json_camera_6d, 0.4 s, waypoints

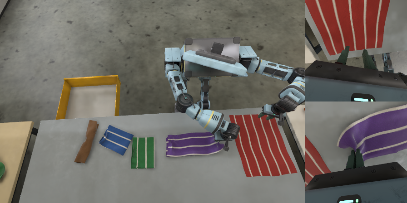R 436 258 1126, -4 45 89, -100 0 -4, 3. L 720 101 1088, 0 43 90, -95 -28 13, 41. Base. Camera 2000, -5 -45 -89
{"right": {"position": [0.436, 0.258, 1.126], "rotation": [0.019, 0.894, -0.448, -0.999, 0.000, -0.042], "gripper": 0.003}, "left": {"position": [0.720, 0.101, 1.088], "rotation": [-0.308, 0.861, -0.404, -0.951, -0.277, 0.134], "gripper": 0.041}, "base": [0.000, 0.000, 0.000]}

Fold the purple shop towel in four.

{"right": {"position": [0.397, 0.246, 1.094], "rotation": [0.019, 0.895, -0.445, -1.000, 0.012, -0.018], "gripper": 0.000}, "left": {"position": [0.719, 0.101, 1.088], "rotation": [-0.308, 0.861, -0.404, -0.951, -0.277, 0.135], "gripper": 0.041}, "base": [0.000, 0.000, 0.000]}
